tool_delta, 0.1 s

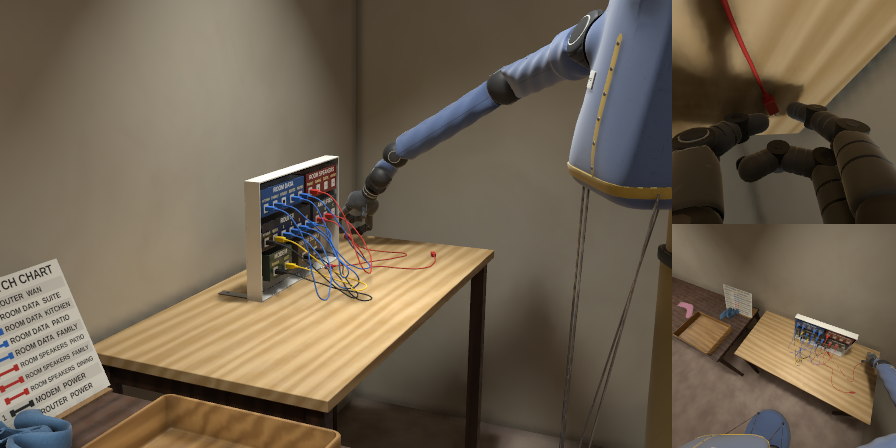R 35 710 2899, -43 78 46, -89 -44 -10, 0, tips 0 -29 170, 15 12 178, -15 -25 119. Base. Camera 1573, 0 23 97, 100 0 0

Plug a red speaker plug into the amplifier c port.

R501497503500500500501t500500500i500500500m500500500 B500500500
